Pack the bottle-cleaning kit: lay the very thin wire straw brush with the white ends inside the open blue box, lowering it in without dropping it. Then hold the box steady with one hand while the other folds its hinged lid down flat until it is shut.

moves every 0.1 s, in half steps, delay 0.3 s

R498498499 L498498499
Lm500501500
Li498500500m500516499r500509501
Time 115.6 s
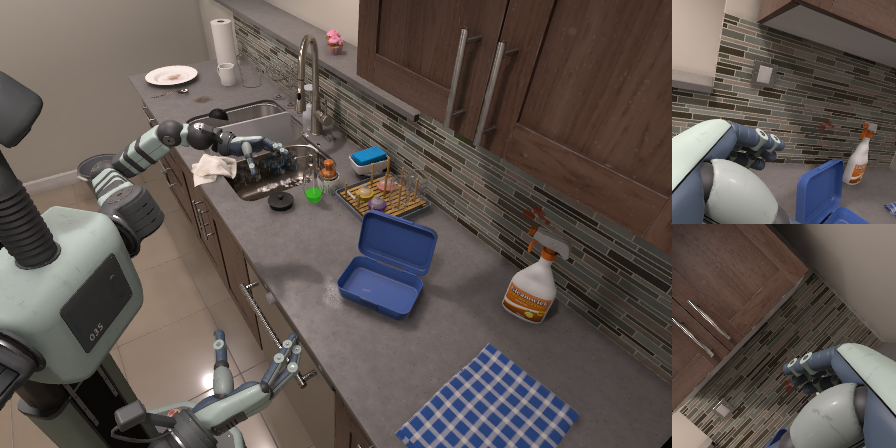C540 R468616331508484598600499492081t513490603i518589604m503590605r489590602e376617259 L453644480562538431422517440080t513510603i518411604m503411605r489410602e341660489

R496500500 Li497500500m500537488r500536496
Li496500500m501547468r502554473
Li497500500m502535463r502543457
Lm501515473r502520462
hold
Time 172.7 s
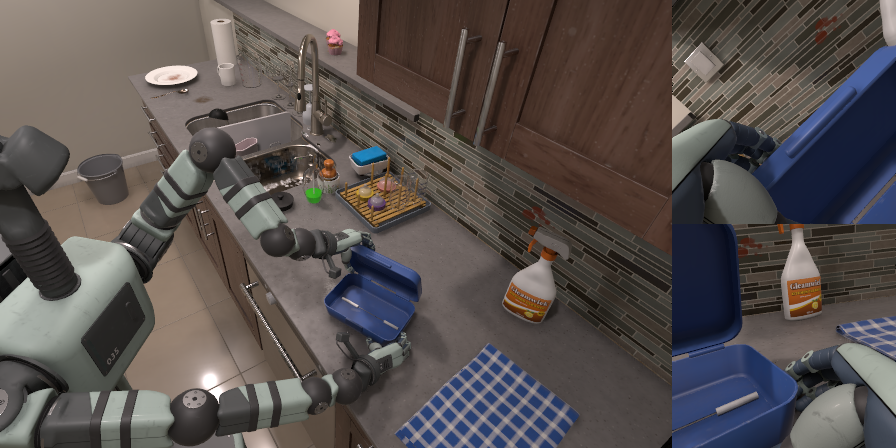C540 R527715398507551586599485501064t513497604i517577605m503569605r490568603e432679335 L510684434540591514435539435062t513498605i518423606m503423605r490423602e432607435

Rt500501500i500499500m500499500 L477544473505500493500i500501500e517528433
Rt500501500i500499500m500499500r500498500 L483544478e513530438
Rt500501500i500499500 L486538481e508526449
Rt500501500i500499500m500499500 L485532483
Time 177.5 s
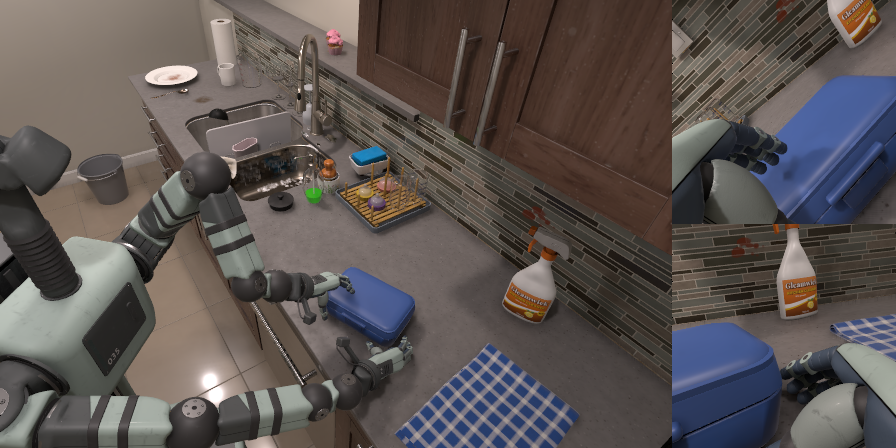C540 R527715395507551585599485501078t512493604i518585605m503582607r490580604e433678329 L496698414532595506431528433080t512508604i518415605m503413607r489414602e431608417

R493456445 L469464513
R494460456 L476474510
R495468465 L487486505
R495476476 L495494502
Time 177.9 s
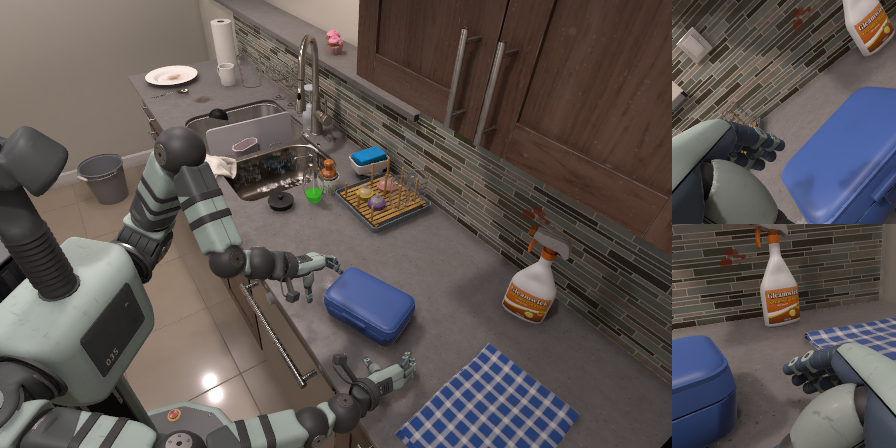C540 R525709381508551585599484500081t512490603i518589604m503590605r490590602e432672313 L487685417532595506431527433080t512511603i518411604m503410606r489410602e420599424

R497486488
R498494495
hold
hold
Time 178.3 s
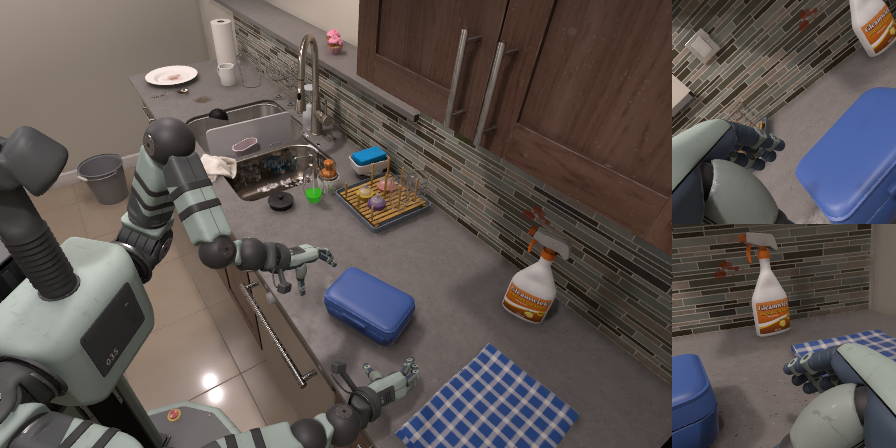C540 R524702373508551586599484500081t512490603i518589604m503590605r490590602e431667306 L484681418532595506431527433080t512511603i518411604m503410606r489410602e416597427

hold
hold
hold
L497500501
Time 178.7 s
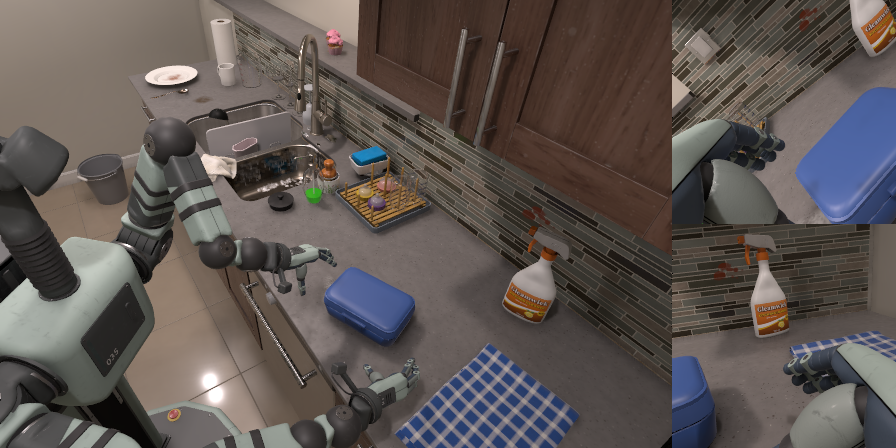C540 R524701372508551586599485501081t512490603i518589604m503590605r490590602e431667305 L485681418532595506431527433080t512511603i518411604m503410606r489410602e416597427

hold
hold
hold
hold
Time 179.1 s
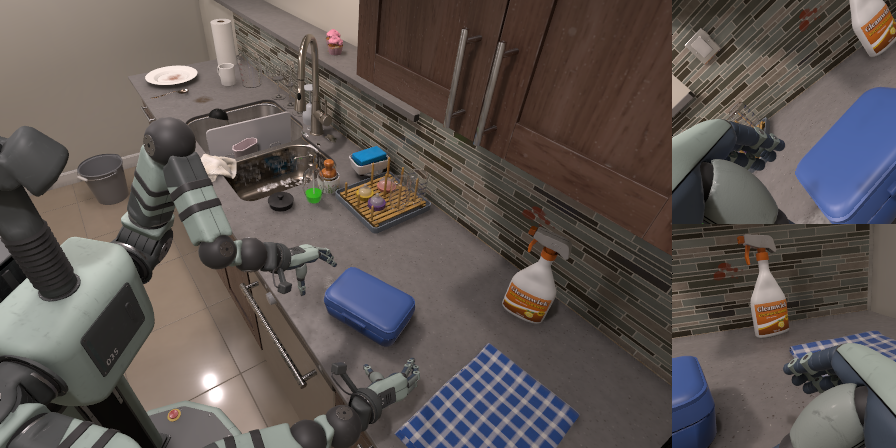C540 R524701372508551586599485501081t512490603i518589604m503590605r490590602e431667305 L485681418532595506431527433080t512511603i518411604m503410606r489410602e416597427

hold
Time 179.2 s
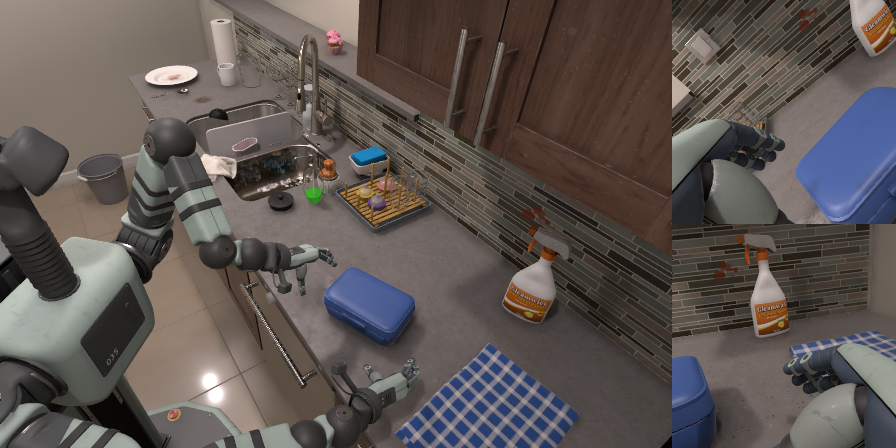C540 R524701372508551586599485501081t512490603i518589604m503590605r490590602e431667305 L485682418532595506431527433080t512511603i518411604m503410606r489410602e416597427

hold
hold
hold
hold
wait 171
done
